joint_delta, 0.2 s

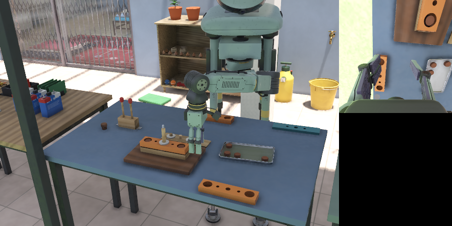R joints -26 105 81 74 -103 -103 48, 801 -124 147, -1 0 -100, -99 13 1, 70. Torso joints 588. Base. Camera 1984 62 826, -88 -22 -42, -21 98 -6

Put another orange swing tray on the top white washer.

R488475512452537510591500 B500500500
